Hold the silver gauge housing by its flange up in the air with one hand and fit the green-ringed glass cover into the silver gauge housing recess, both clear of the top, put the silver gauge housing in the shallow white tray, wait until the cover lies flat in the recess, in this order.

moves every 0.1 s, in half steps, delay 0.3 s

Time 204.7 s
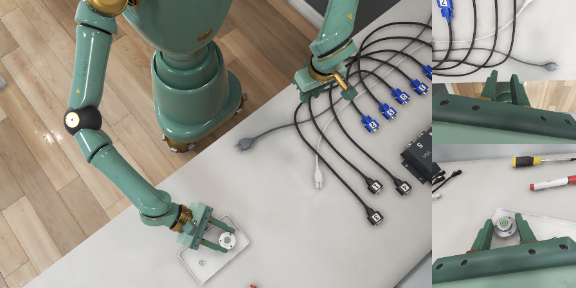C569 R502744272583545467463500407043e409707344 L555712361500600500409500459025e569654432

hold
hold
hold
L499498502
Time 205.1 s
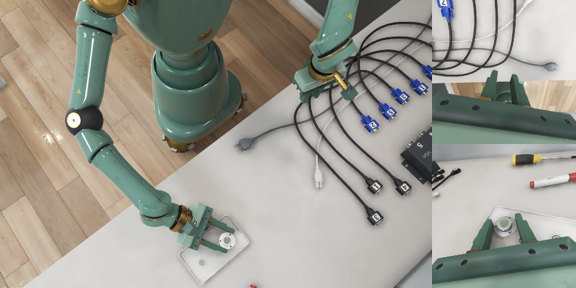C569 R502745272583545467463500407043e410707345 L555712361500600500409500459025e569654432

hold
hold
L499498502
hold
hold
R500498500500500500510
R500498500500500500508
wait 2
R499496502
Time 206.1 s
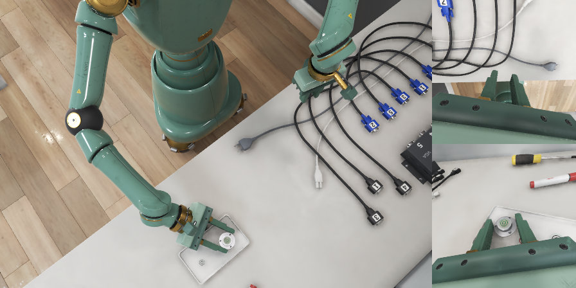C569 R502745272583545467463500407043e410707345 L555712361500600500409500459025e569654432

R499490502
R495478504
R490464508
R479450510e463464494
R466440513
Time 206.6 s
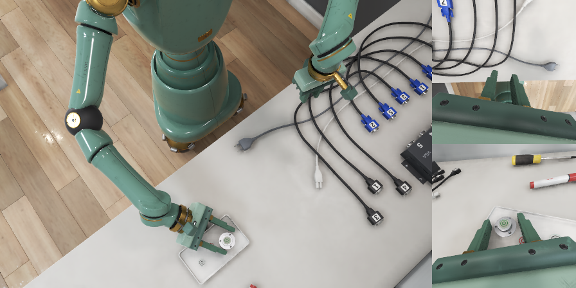C569 R502745272583545467463500407051e409707344 L555712361500600500409500459025e569654432

R460438516
R459444518
R461454517
R463462515
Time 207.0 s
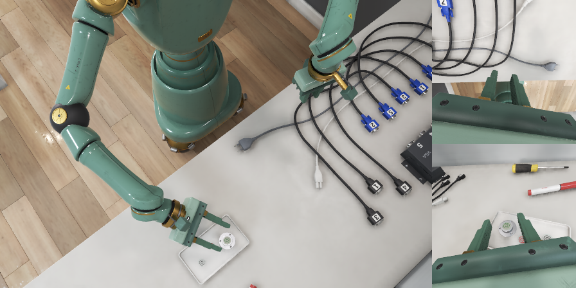C569 R498735274583545467463500407051e401700344 L555712361500600500409500459025e570654432

R469470513
R479480510
R488488506
hold
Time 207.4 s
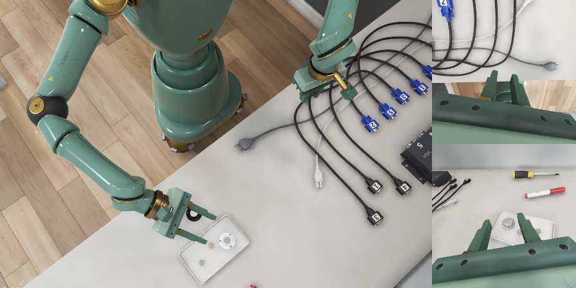C569 R489724277583545467463500407051e391693346 L555712361500600500409500459025e570654432

hold
hold
hold
hold
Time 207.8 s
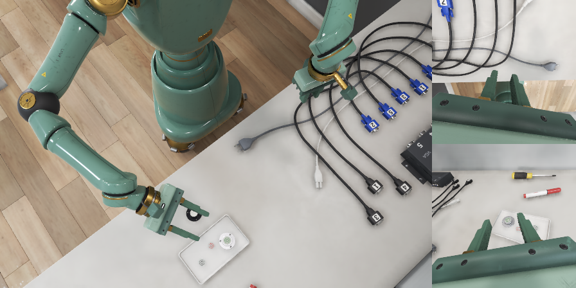C569 R486722279583545467463500407051e388691347 L555712361500600500409500459025e570654432

hold
hold
hold
hold
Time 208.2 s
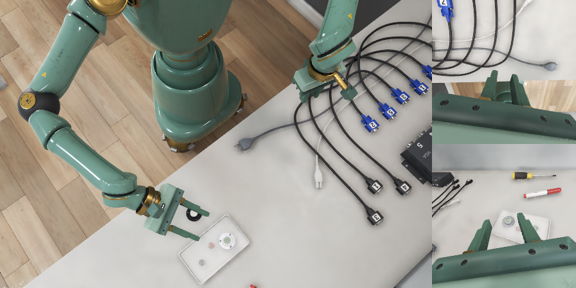C569 R486722279583545467463500407051e388691347 L555712361500600500409500459025e570654432

hold
hold
hold
hold
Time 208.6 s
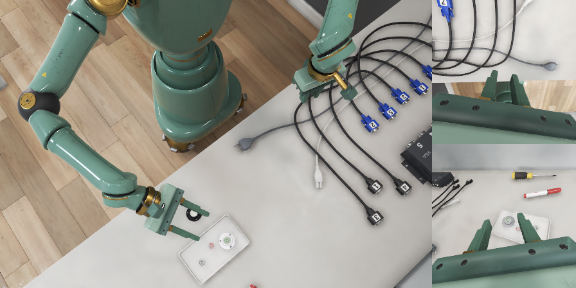C569 R486722279583545467463500407051e388691347 L555712361500600500409500459025e570654432

hold
hold
hold
hold
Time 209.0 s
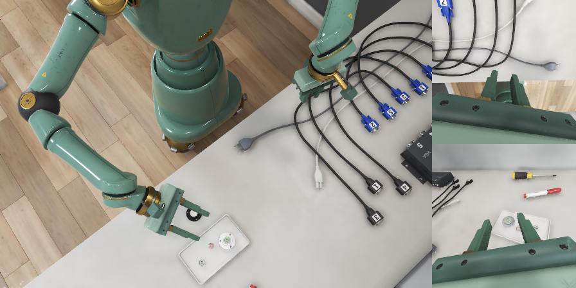C569 R486722279583545467463500407051e388691347 L555712361500600500409500459025e570654432

hold
hold
hold
hold
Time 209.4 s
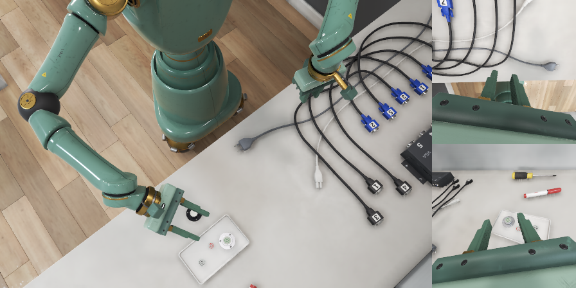C569 R486722279583545467463500407051e388691347 L555712361500600500409500459025e570654432

hold
hold
hold
hold
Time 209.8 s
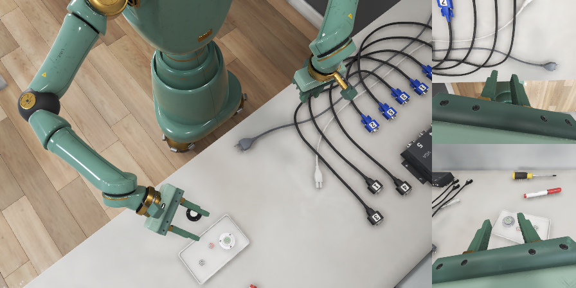C569 R486722279583545467463500407051e388691347 L555712361500600500409500459025e570654432

hold
hold
hold
hold
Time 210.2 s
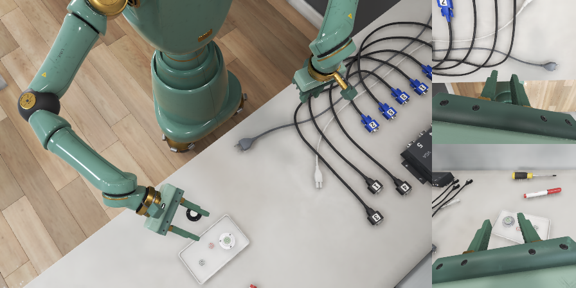C569 R486722279583545467463500407051e388691347 L555712361500600500409500459025e570654432

done
